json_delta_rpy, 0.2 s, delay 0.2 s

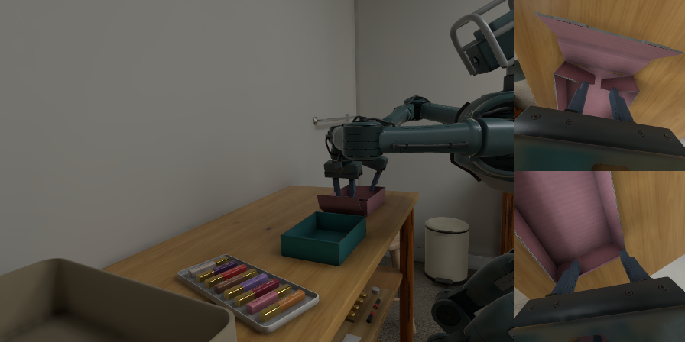R 453 -132 846, 34 -5 -94, 92 -17 35, 72. L 463 48 838, -1 -18 -98, 100 -9 1, 39. Base. Camera 152 1135 1113, 50 -85 -15, -86 -50 -7

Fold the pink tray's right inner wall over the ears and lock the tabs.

{"right": {"position": {"x": -0.4, "y": 0.6, "z": 0.2}, "rotation": {"roll": -0.1, "pitch": -0.2, "yaw": -0.1}}, "left": {"grip": 0.36}}
